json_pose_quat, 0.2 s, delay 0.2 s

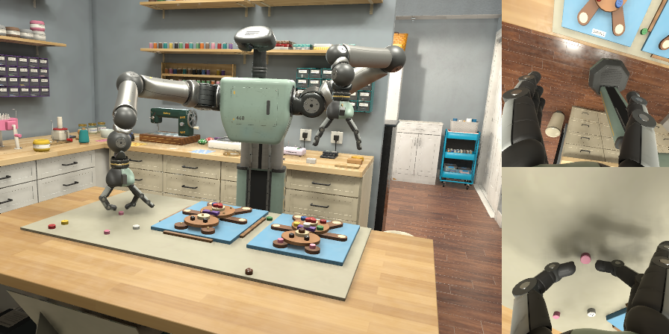R 604 -351 887, 1 1 -100, -70 72 0, 26, tips 0 -23 129, 23 102 129, 0 21 131, -23 101 131. L 373 350 1133, 0 0 -100, 0 -100 0, 126, tips 0 76 145, 23 -74 147, 0 -74 147, -23 -74 147. Base. Camera 1864 349 1324, -96 -20 -19, -21 98 4
{"right": {"position": [0.604, -0.351, 0.887], "rotation": [0.004, -0.376, 0.927, 0.002], "gripper": 0.026, "thumb": [0.000, -0.023, 0.129], "index": [0.023, 0.102, 0.129], "middle": [0.000, 0.021, 0.131], "ring": [-0.023, 0.101, 0.131]}, "left": {"position": [0.373, 0.350, 1.133], "rotation": [0.000, -1.000, 0.000, 0.001], "gripper": 0.126, "thumb": [0.000, 0.076, 0.145], "index": [0.023, -0.074, 0.147], "middle": [0.000, -0.074, 0.147], "ring": [-0.023, -0.074, 0.147]}, "base": [0.000, 0.000, 0.000]}

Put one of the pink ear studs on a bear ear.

{"right": {"position": [0.603, -0.350, 0.880], "index": [0.023, 0.103, 0.129], "ring": [-0.023, 0.103, 0.128]}}
